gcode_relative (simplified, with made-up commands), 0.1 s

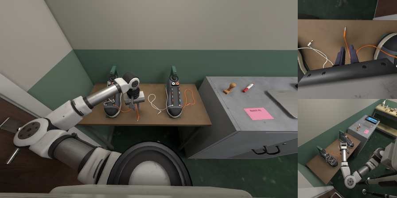R 606 88 72, -3 -1 -100, -25 97 -1, 15. Base. Camera 246 1 603, 63 1 -77, 1 -100 0

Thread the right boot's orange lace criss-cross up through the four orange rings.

G91 G1 X-2.3 Y-3.3 Z-8.2 A0.0 B-0.7 C-4.8 S14.8
